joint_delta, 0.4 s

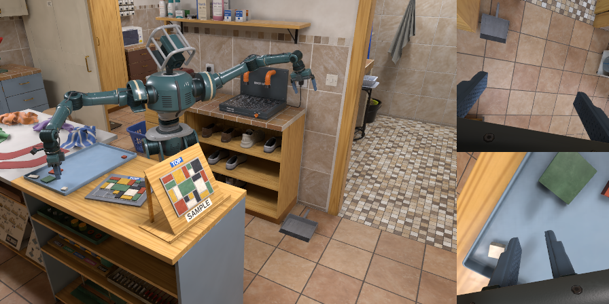R joints 58 99 -76 72 -80 75 73, 278 -688 915, 0 0 -100, -98 18 0, 31. L joints -23 116 25 57 95 -88 -82, 417 693 1183, 13 34 -93, 85 45 28, 110. Torso joints 405. Base. Camera 1971 -665 1756, -79 43 -44, 48 88 0

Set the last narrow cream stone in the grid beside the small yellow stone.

R520537413379580478469497 L500499499502499500501500 B500500500
